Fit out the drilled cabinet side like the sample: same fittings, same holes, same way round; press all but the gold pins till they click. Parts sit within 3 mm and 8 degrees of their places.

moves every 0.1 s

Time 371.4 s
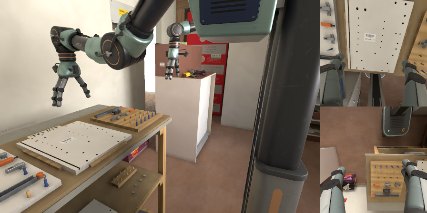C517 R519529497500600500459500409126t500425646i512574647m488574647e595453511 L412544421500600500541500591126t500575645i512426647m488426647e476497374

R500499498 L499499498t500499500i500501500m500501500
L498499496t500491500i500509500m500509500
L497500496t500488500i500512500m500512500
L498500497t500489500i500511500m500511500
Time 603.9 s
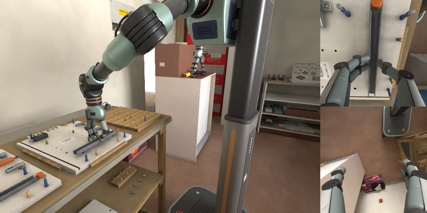C517 R574529596500600500435500424126t500425646i512574647m488574647e651455589 L436585414502600500588498453015t500516645i512484646m488484646e490487372

L500500499
L500496499
L501494499
L501492499
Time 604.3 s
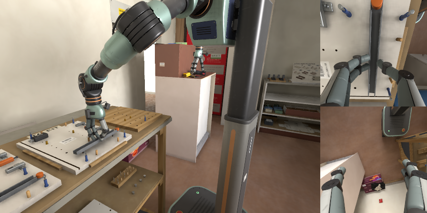C517 R573529596500600500435500424126t500425646i512574647m488574647e651455589 L436584413502600500589498454015t500516645i512484646m488484646e489484371

L501494498
L501496499
hold
hold
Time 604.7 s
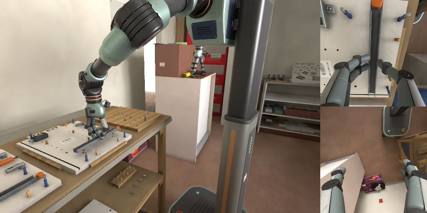C517 R574529596500600500435500424126t500425646i512574647m488574647e651455589 L436582414502600500588498453015t500516645i512484646m488484646e488482371

L499500498503500502500
L498501497507500503500
L499501497508500503500
L500501498507500502500
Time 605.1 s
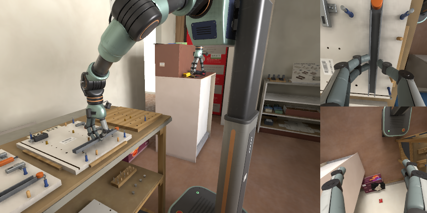C517 R573529596500600500435500424126t500425646i512574647m488574647e651455589 L436583413495600504588506454015t500516645i512484646m488484646e487476369

hold
hold
hold
hold
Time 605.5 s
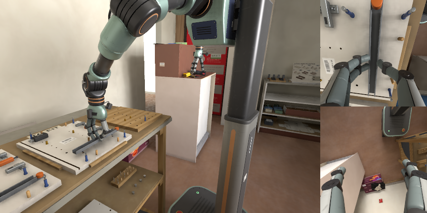C517 R573529596500600500435500424126t500425646i512574647m488574647e651455589 L436583413493600506588509454015t500516645i512484646m488484646e486475369

L501500498
L501501498499500500500
L501502498
L500502499
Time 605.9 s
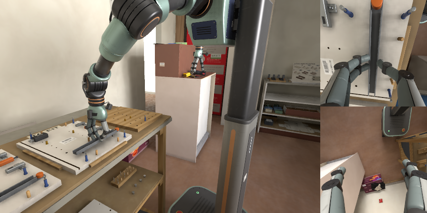C517 R573529596500600500435500424126t500425646i512574647m488574647e651455589 L436584413493600505588508454015t500516645i512484646m488484646e487477369

L500503499
L501505499
hold
hold
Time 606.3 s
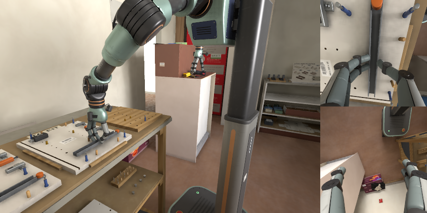C517 R573529596500600500435500424126t500425646i512574647m488574647e651455589 L436586413493600505588508454015t500516645i512484646m488484646e489480369

L500499499
hold
hold
L501500499
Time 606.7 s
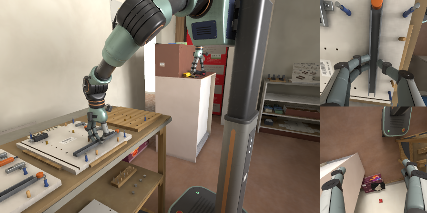C517 R573529596500600500435500424126t500425646i512574647m488574647e651455589 L436586413493600505588508454015t500516645i512484646m488484646e489480369

L500502499
L500505499
L499507498
L499508497
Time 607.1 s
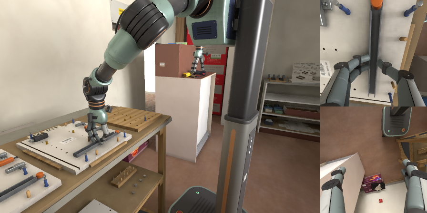C517 R574529597500600500435500424126t500425646i512574647m488574647e651455589 L436587413493600505588508453015t500515644i512483646m488484646e491483370

L498511496
L498511496t500464476i500530485m500530485
hold
hold
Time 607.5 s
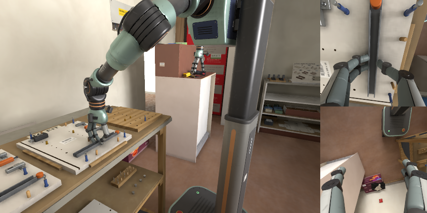C517 R574529597500600500435500424126t500425646i512574647m488574647e651455589 L436588413493600505588509453015t500514643i512482646m488483646e491484370

L498510497500500499500
hold
hold
L499504498t500473485i500525490m500524490
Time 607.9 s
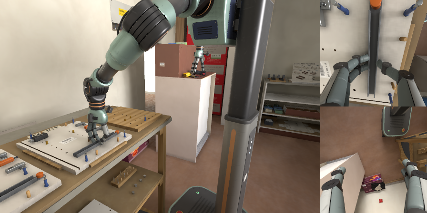C517 R574529597500600500435500424126t500425646i512574647m488574647e651455589 L436588413493600505588509453015t500514643i512482646m488482646e491484370

L500498500t500490496i500509497m500509497
L500497500t500501500i500499500m500499500
L501496500t500501500i500498500m500498500
L504488502t500502499i500496500m500497500
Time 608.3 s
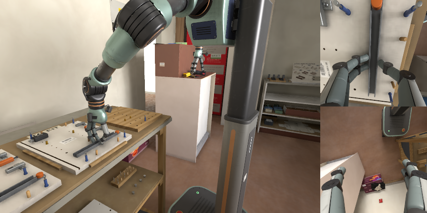C517 R573529596500600500435500424126t500425646i512574647m488574647e651455589 L436587413494600505588508454020t500518644i512481646m488481646e490482369

L510481506t500501499m500497500
L522479513m500498500
L534483520500500499500t500503501m500498500
L543490524501500499500t500504501i500499500
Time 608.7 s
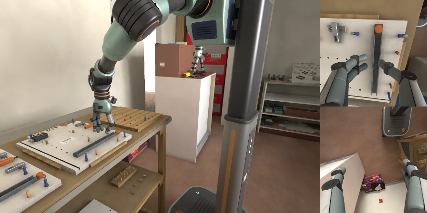C517 R573529596500600500435500424126t500425646i512574647m488574647e651455589 L440579425494600506588508453024t500520644i512478646m488478646e487478369

L548495525t500504501
L550497523501500499500t500503501
L551497521t500502501i500499500
L552497519501500499500
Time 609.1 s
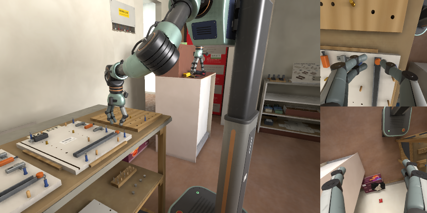C517 R573529596500600500435500424126t500425646i512574647m488574647e651455589 L450578445494600507588509454029t500523645i512477646m488478646e499500378

L553498517
L554498514501500498500
L554498511
L554497508
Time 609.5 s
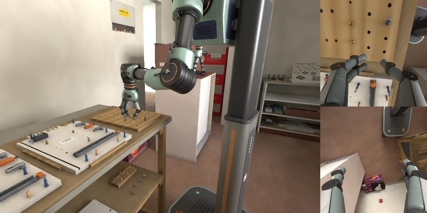C517 R573529597500600500435500424126t500425646i512574647m488574647e651455589 L463577464495599509588509454029t500524645i512477646m488478646e516519395

L553498506500500499500
L547498504
L537499502
L525501500
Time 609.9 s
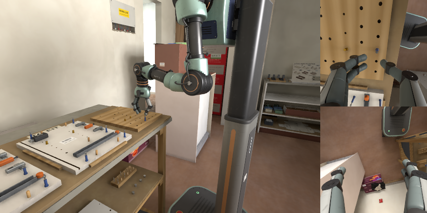C517 R574529597500600500435500424126t500425646i512574647m488574647e651455589 L476577477495599510588509454029t500524645i512477646m488478646e536527416

L515503499
hold
L501501498
L499500499
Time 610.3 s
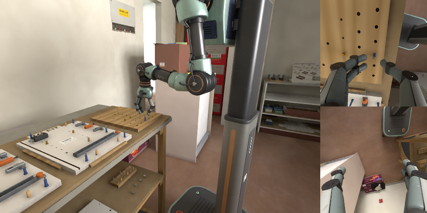C517 R574529597500600500435500424126t500425646i512574647m488574647e651455589 L478578478495599510588509454029t500524645i512477646m488478646e541527421

hold
hold
hold
L499500498
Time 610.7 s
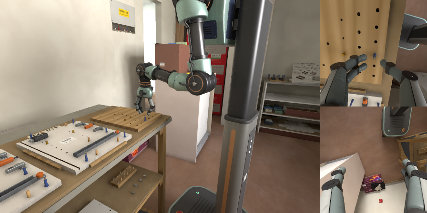C517 R574529597500600500435500424126t500425646i512574647m488574647e651455589 L478578478495599510588509454029t500524645i512477646m488478646e541527421

L498500498
hold
hold
hold
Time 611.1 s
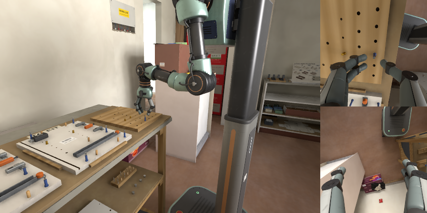C517 R574529597500600500435500424126t500425646i512574647m488574647e651455589 L478578478495599510588509454029t500524645i512477646m488478646e541527421

L499509499t500496500i500504500m500504500
L499519499501500500500
L499521498t500495500i500504500
L499516498t500496500i500504500m500504500
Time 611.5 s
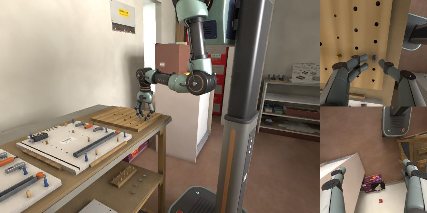C517 R574529597500600500435500424126t500425646i512574647m488574647e651455589 L478584478495599510588509454021t500519645i512481646m488481646e541527420

L499511498t500496500i500504500m500504500
L499505499t500496500i500504500
Lt500496500i500505500m500504500
Lt500496500i500504500m500504500
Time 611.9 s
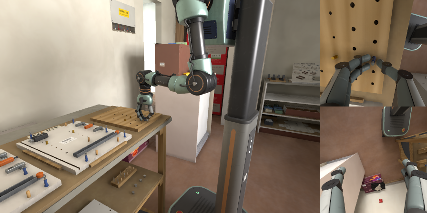C517 R574529597500600500435500424126t500425646i512574647m488574647e651455589 L478587478495599510588509454013t500515645i512485646m488485646e541527420

Lt500496500i500505500
Lt500496500i500505500m500504500
Lt500496500i500505500m500504500
L500500499t500496500i500505500m500504500
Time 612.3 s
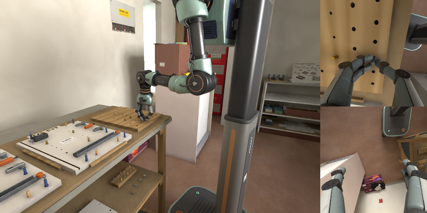C517 R574529597500600500435500424126t500425646i512574647m488574647e651455589 L478587478495599510588509454004t500510645i512490647m488489646e541527420

Lt500496500i500505500m500504500
Lt500501500i500500499m500504500
L499499499m500504501
L499496499t500497499i500504499m500500499
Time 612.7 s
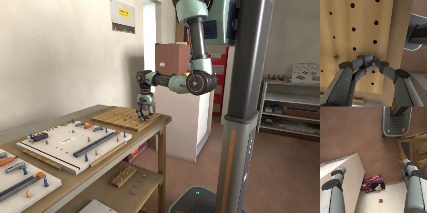C517 R574529597500600500435500424126t500425646i512574647m488574647e651455589 L478587478495599510588509454001t500510646i512491646m488494647e541527420

L499492499t500493497i500506498m500502498
L499488498t500490496i500509497m500503497
L497485498
L488484496i500509496
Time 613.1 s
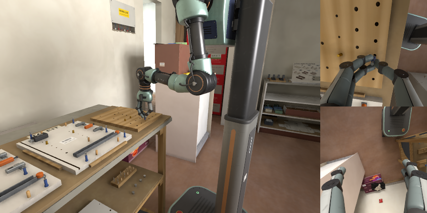C517 R574529597500600500435500424126t500425646i512574647m488574647e651455589 L478581477495599510588509454000t500507645i512491647m488496644e541527420

L475487494i500510496
L460493490
L449497488
L445499487
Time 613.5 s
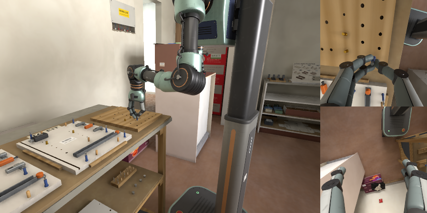C517 R574529597500600500435500424126t500425646i512574647m488574647e651455589 L467579464495599510588509454000t500507645i512491647m488496644e525523401

L445499487
L445499487501500500500
L445499488
L446499488501500500500
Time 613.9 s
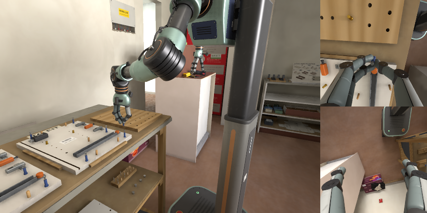C517 R573529596500600500435500424126t500425646i512574647m488574647e651455589 L452579446495599511588510454000t500507645i512491647m488496644e504505379

L446499487
L445499487501500500500
L446499487
L446499487
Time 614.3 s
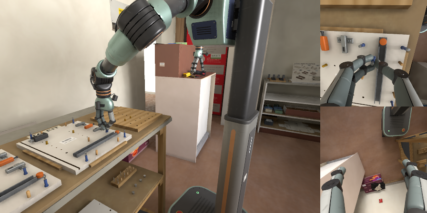C517 R573529596500600500435500424126t500425646i512574647m488574647e651455589 L439579430494599512588510454000t500507645i512491647m488496644e489483371

L446499487501500501500
L447499488t500494498i500511496
L447500488
L447499488
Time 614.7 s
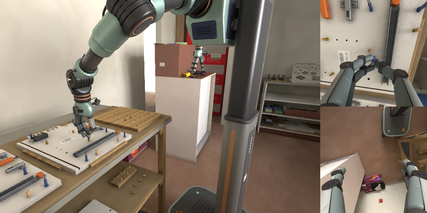C517 R573529596500600500435500424126t500425646i512574647m488574647e651455589 L425579412493599512588511454000t500508645i512492647m488496644e483475370

L448500487
L455500489
L465502491
L476503494501500501500
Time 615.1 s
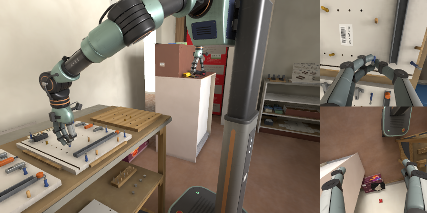C517 R573529596500600500435500424126t500425646i512574647m488574647e651455589 L412579397494599512588511454000t500508645i512492647m488496644e483480374

L486504496
hold
L499500499
hold
hold
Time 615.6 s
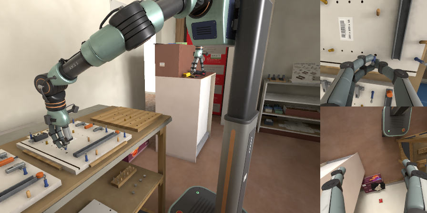C517 R573529596500600500435500424126t500425646i512574647m488574647e651455589 L410581394493599512588512454000t500508645i512492647m488496644e483484375

hold
hold
L501499499
L502498499
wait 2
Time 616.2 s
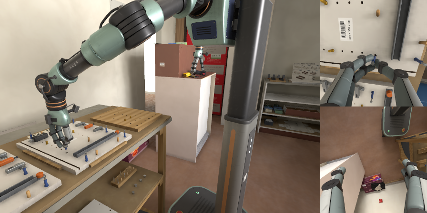C517 R573529596500600500435500424126t500425646i512574647m488574647e651455589 L410581394492599512588512454000t500508645i512492647m488496644e483483375

hold
L500500499499500499500
L499502498498500498500
L499504499
L500505499
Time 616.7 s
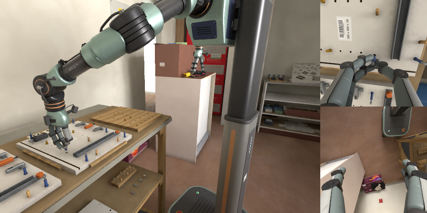C517 R573529596500600500435500424126t500425646i512574647m488574647e651455589 L410582393495599512588510454000t500508645i512492647m488496644e482486377

L501505499
L501505499
L500505499
L500505499
